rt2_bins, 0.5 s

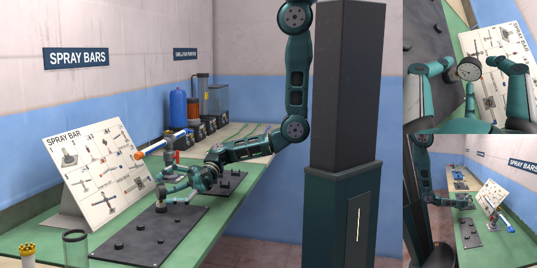R 266 377 75, 29 94 -19, 86 -16 49, 71, tips 0 -44 152, 38 22 152, -38 22 153. Base. Camera -782 1040 504, 77 -60 -20, -62 -79 -1

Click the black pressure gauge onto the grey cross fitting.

0 129 131 127 128 128 128 148 128 132 127 123 125 127 134 125 127 128 128 128
